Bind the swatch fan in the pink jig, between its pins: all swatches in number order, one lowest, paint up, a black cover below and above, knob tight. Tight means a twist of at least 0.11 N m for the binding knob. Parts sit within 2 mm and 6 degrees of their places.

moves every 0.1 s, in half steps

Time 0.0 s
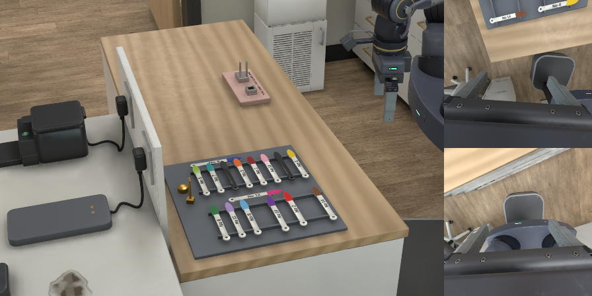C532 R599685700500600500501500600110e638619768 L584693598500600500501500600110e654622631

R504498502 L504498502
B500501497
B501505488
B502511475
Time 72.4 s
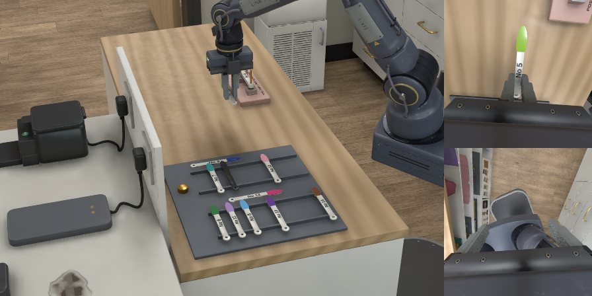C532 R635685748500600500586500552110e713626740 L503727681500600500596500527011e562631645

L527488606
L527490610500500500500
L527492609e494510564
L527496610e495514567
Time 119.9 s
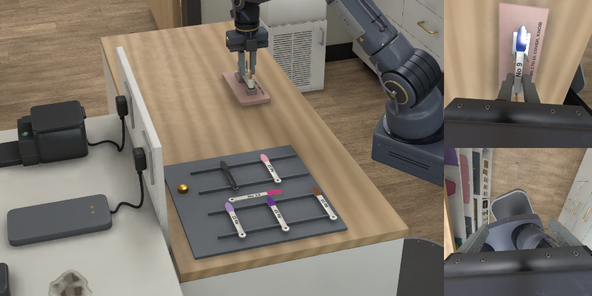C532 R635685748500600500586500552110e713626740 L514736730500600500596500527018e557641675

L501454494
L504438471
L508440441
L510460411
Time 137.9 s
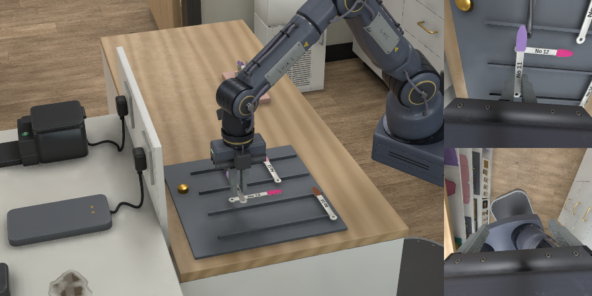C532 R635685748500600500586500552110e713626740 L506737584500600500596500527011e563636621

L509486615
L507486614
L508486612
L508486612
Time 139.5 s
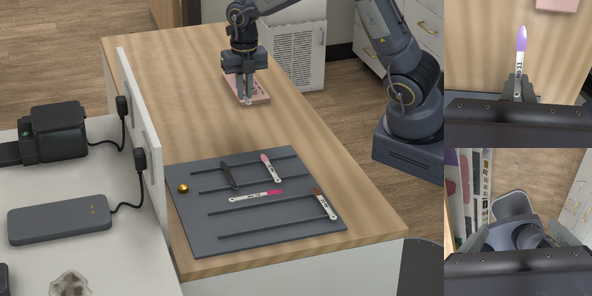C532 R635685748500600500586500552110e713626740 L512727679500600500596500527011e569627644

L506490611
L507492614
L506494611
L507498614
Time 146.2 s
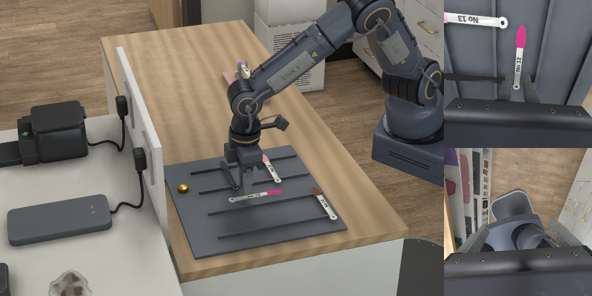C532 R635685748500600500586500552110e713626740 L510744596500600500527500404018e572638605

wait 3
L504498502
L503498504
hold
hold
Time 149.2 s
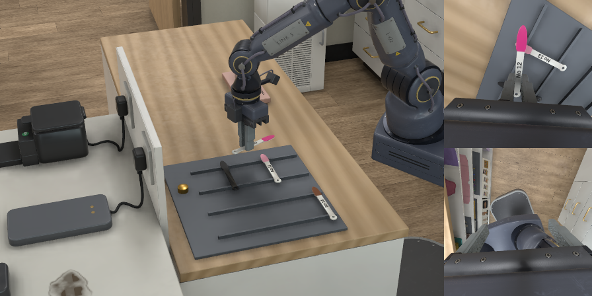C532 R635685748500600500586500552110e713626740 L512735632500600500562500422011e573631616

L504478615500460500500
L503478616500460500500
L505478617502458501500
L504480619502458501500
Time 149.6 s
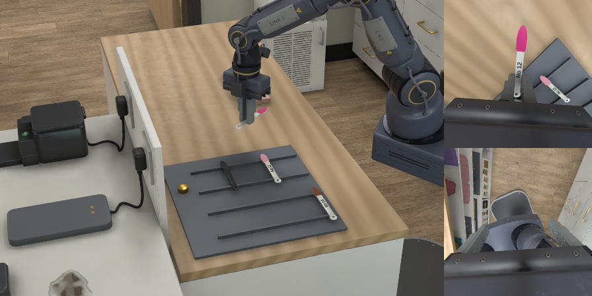C532 R635685748500600500586500552110e713626740 L512731653500600500580500440011e570630621

L504480615500460500500
L503480616501460498500
L504480615501458498500e458520534
L503482616500458500500
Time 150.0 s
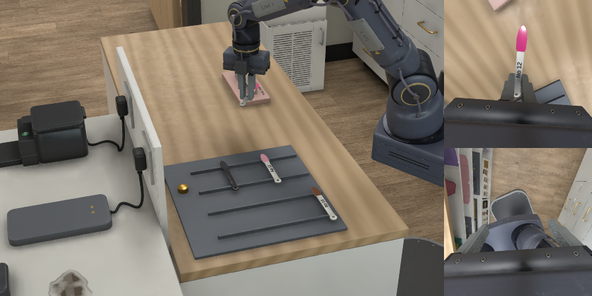C532 R635685748500600500586500552110e713626740 L513727679500600500595499468011e563633628

L502486618500458500500
L502488618502460501500
L503492616502460501500
L504494615500460500500
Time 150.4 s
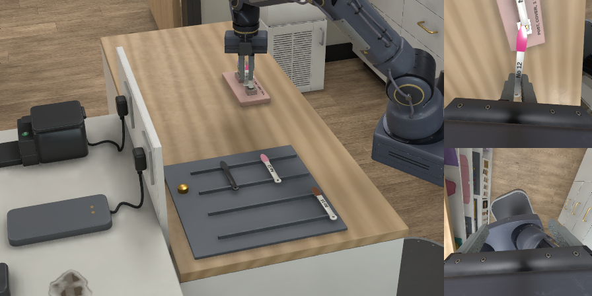C532 R635685748500600500586500552110e713626740 L513725703500600500600500496011e554638640

L504496619500458500500
L504498615502460501500
L503500603501464503500
L505510574499474502500
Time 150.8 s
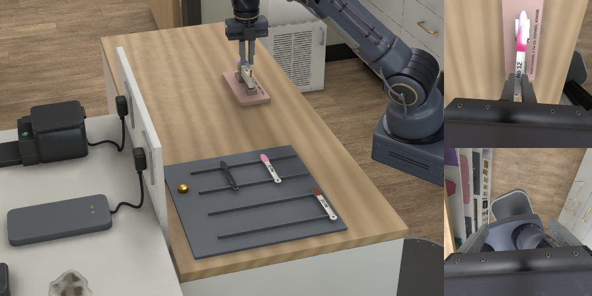C532 R635685748500600500586500552110e713626740 L514725726500600500597500523011e549643657

L504518549500484500500
L500514518
L500504504502498501500
hold
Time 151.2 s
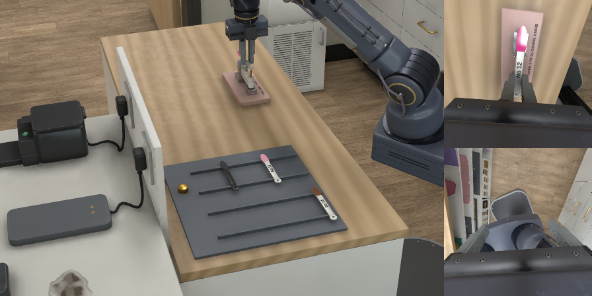C532 R635685748500600500586500552110e713626740 L514728730500600500596500527011e548646663

hold
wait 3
L502500496
hold
hold
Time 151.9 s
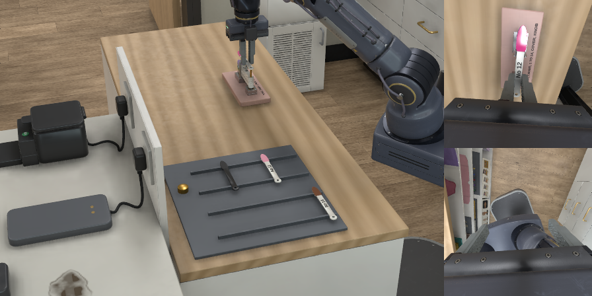C532 R635685748500600500586500552110e713626740 L514728730500600500596500527011e548646663

L501498498
hold
L500500500
L500504500
L500508500
L503512499
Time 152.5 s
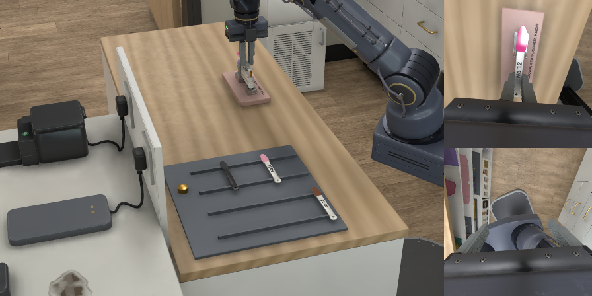C532 R635685748500600500586500552110e713626740 L514729730500600500596500527011e547646663

L503520499
L503528499
L501524498500500500507
L501514498
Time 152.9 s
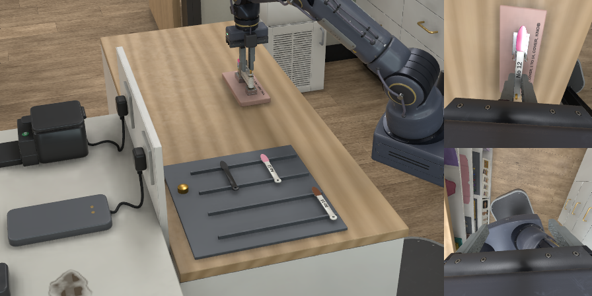C532 R635685748500600500586500552110e713626740 L514733730500600500596500527011e546648664

L501502498
hold
hold
hold
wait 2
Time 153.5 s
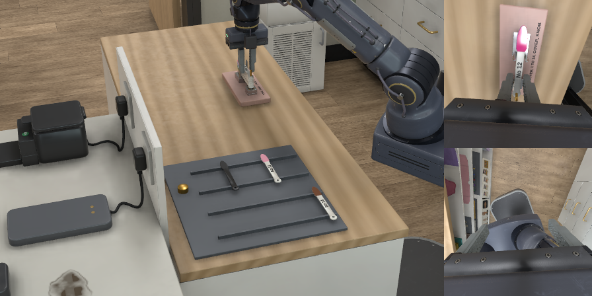C532 R635685748500600500586500552110e713626740 L514734730500600500596500527018e546648664

L502476496e500496491
L503454490
L506444462
L510456429
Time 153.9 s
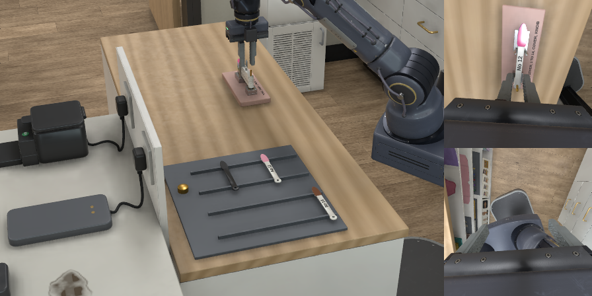C532 R635685748500600500586500552110e713626740 L514729729500600500596500527018e548645660

L512474403
L515492391
L515506388
L515512388
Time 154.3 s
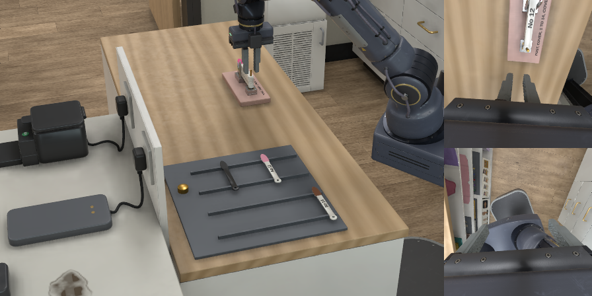C532 R635685748500600499586500552110e713626740 L516725709500600500596500527018e555636645

L515514388
L516514389
L517514387
L516512389
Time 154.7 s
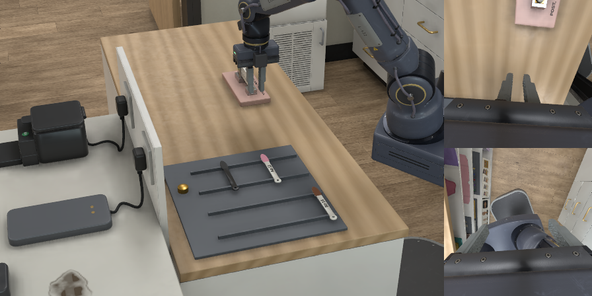C532 R635685748500600499586500552110e713626740 L519728687500600500596500527018e565631633

L516514387
L515514388
L516514387
L515512388
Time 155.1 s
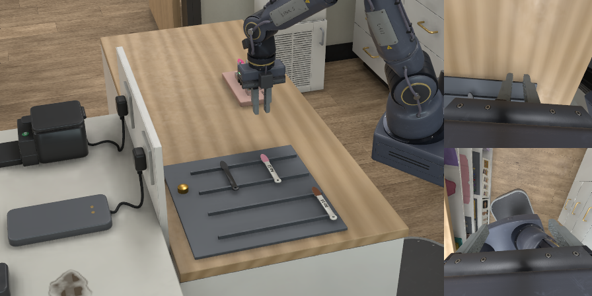C532 R635685748500600500586500552110e713626740 L522731663500600500596500527018e575626626

L514512390
L515514388500500500500
L516514389
L515514388
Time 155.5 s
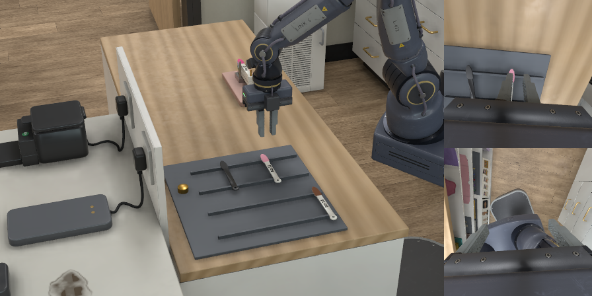C532 R635685748500600500586500552110e713626740 L525734638500600500596500527018e582624624

L514518395
L513524405
L508530437
L504534466
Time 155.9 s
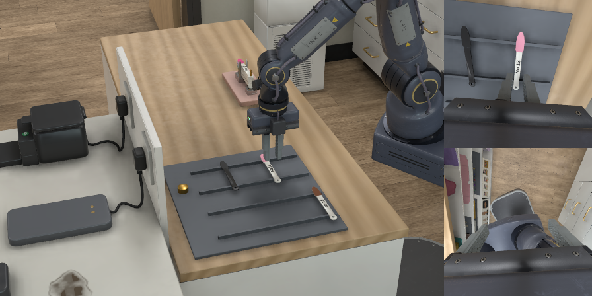C532 R635685748500600500586500552110e713626740 L527739619500600500596500527018e582625622

L503524490
hold
hold
hold
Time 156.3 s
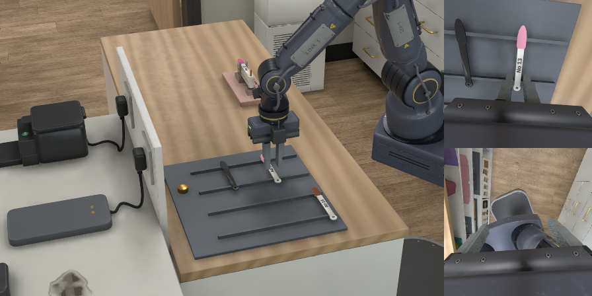C532 R635685748500600500586500552110e713626740 L527742618500600500596500527018e580626621

hold
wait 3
L501510503
L501522503
L502526501
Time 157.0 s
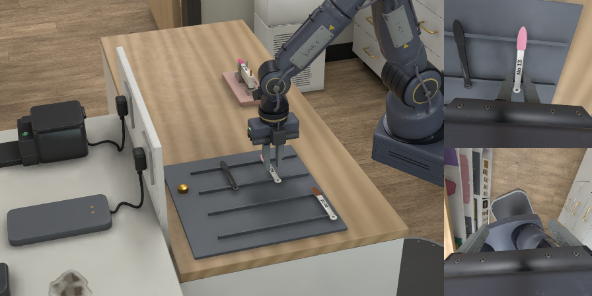C532 R635685748500600500586500552110e713626740 L527744618500600500596500527018e578627621

L503522499
L503512499
hold
L502500501
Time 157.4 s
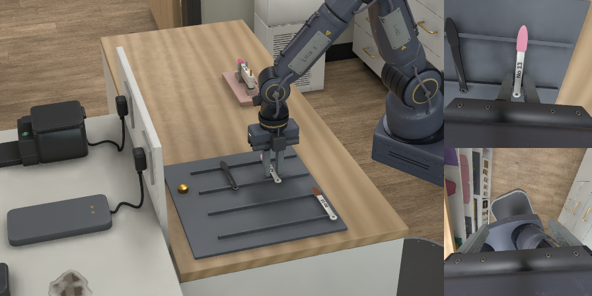C532 R635685748500600500586500552110e713626740 L527748618500600500596500527018e576628620

L502500501500500500490
hold
hold
hold
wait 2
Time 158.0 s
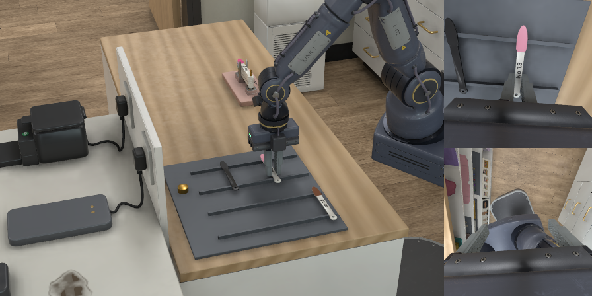C532 R635685748500600500586500552110e713626740 L527748618500600500596500527011e576628620

L501476503
L499456511
L496444538
L493450571
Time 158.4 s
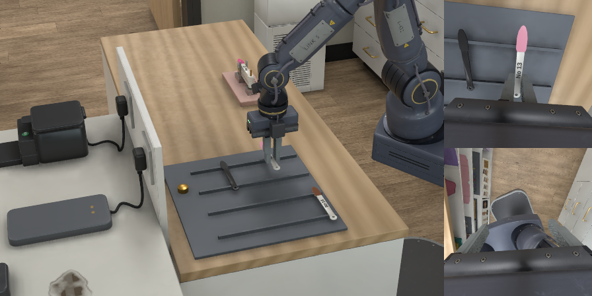C532 R635685748500600500586500552110e713626740 L526741621500600500596500527011e580625622

L491462592
L489472605
L489478609
L486480610
